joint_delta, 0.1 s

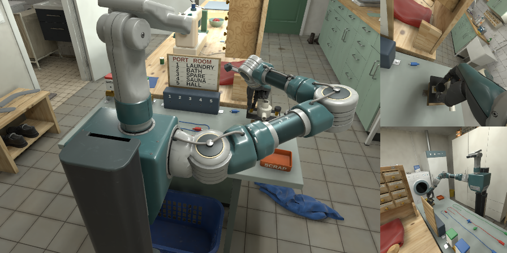R joints 110 59 -108 104 64 -74 74, 593 -269 1007, 0 1 -100, 91 -41 0, 16, tips 17 25 125, 15 67 125, 6 44 64, -10 41 57, -22 41 52. Torso joints 658. Base. Camera -380 -223 1558, 80 18 -58, 22 -97 0

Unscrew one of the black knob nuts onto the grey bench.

R486426509462498343731493t498507498i500494499m500499509r500499508l501498507 B500500500
